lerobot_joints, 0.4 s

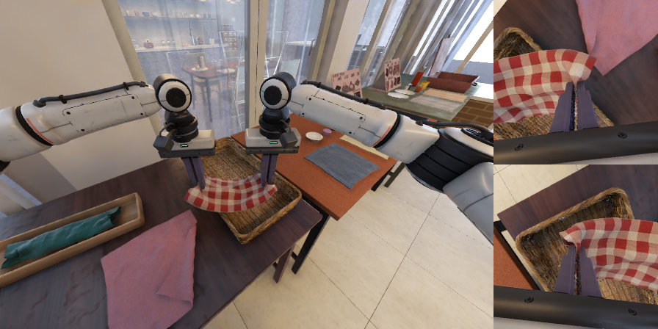R joints 88 18 -78 81 87 -101 60, 504 -59 177, 0 2 -100, -5 100 2, 4. L joints 96 32 -88 91 96 -94 62, 493 140 176, 0 -3 -100, -6 100 -3, 5. Torso joints 357. Base. Head 0 40. Camera 156 1 536, 77 0 -64, 0 -100 0
{"right_j1.pos": 88.4, "right_j2.pos": 17.6, "right_j3.pos": -77.6, "right_j4.pos": 80.8, "right_j5.pos": 87.2, "right_j6.pos": -100.6, "right_j7.pos": 59.7, "right_grip.pos": 3, "left_j1.pos": 95.6, "left_j2.pos": 32.5, "left_j3.pos": -88.1, "left_j4.pos": 91.0, "left_j5.pos": 95.7, "left_j6.pos": -93.6, "left_j7.pos": 62.0, "left_grip.pos": 4, "t1.pos": 357.1, "forward.pos": 0.0, "left.pos": 0.0, "turn_left.pos": 0.0, "pan.pos": -0.1, "tilt.pos": 40.0}

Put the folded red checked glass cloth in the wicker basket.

{"right_j1.pos": 88.3, "right_j2.pos": 18.1, "right_j3.pos": -77.5, "right_j4.pos": 81.2, "right_j5.pos": 87.2, "right_j6.pos": -100.6, "right_j7.pos": 59.6, "right_grip.pos": 5, "left_j1.pos": 95.7, "left_j2.pos": 32.1, "left_j3.pos": -88.1, "left_j4.pos": 90.8, "left_j5.pos": 95.7, "left_j6.pos": -93.7, "left_j7.pos": 62.3, "left_grip.pos": 0, "t1.pos": 357.1, "forward.pos": 3.0, "left.pos": -0.2, "turn_left.pos": 2.2, "pan.pos": -0.1, "tilt.pos": 39.9}
